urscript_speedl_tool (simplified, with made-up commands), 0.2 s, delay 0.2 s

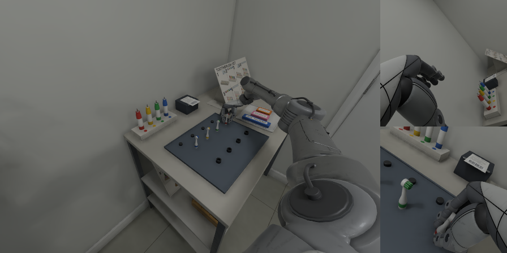R 216 526 747, -13 97 -19, -87 -2 50, 8, tips 16 36 135, 26 59 136, 7 61 136, -11 44 71. L -460 187 221, 21 75 62, -29 66 -70, 104, tips 9 10 133, 25 -112 135, 6 -113 135, -11 -113 131. Base. Head -32 37. Camera 557, 0 61 80, 100 0 0

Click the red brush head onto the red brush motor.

right: speedl(in_tool([0.009, 0.000, -0.041, 0.00, 0.00, 0.00]), a=5)
right: rq_move(255)
right: set_thumb([0.006, 0.068, -0.031])
right: set_index([-0.003, -0.032, -0.018])
right: set_middle([-0.001, -0.035, -0.018])
right: set_ring([0.000, 0.000, -0.010])
left: speedl(in_tool([0.000, 0.000, 0.000, 0.00, 0.00, 0.00]), a=5)
left: rq_move(0)
left: set_thumb([0.000, 0.000, 0.000])
left: set_index([0.000, 0.000, 0.000])
left: set_middle([0.000, 0.000, 0.000])
left: set_ring([0.000, 0.000, 0.000])
set_base([0.000, 0.000, 0.00])
set_head([0.00, 0.00])
